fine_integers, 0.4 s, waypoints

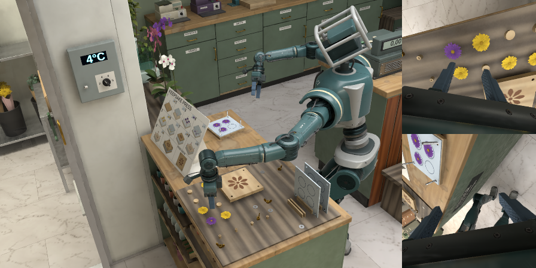R 526 -93 970, -16 55 -82, 19 -80 -57, 110. L 273 741 955, 3 -6 -100, 54 -84 6, 52. Base. Camera -448 1700 2034, 52 -67 -54, -82 -57 -9
52564,-9312,96993,-25181,-3063,1332,11000,27286,74132,95504,29557,8613,155,5195,0,0,0

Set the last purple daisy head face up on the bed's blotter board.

52568,-9315,96978,-25182,-3064,1337,11000,25941,77810,91186,30018,8891,-6,5195,-4,-23,2
